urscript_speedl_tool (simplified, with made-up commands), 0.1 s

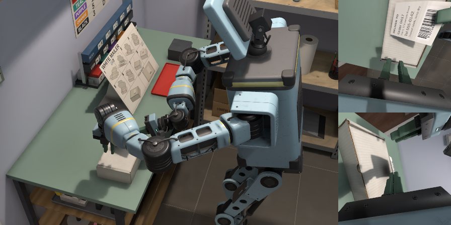R -144 1304 1267, -93 36 -6, -36 -93 10, 0. L -237 1299 1171, -3 100 0, 96 3 -27, 20. Base. Camera 1447, 0 68 73, 100 -1 0

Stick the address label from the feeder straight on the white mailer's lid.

right: speedl(in_tool([0.004, -0.105, 0.013, 0.00, 0.00, 0.00]), a=5)
right: rq_move(254)
left: speedl(in_tool([0.061, 0.011, 0.013, 0.00, 0.00, 0.00]), a=5)
left: rq_move(209)
set_base([0.000, 0.000, 0.00])
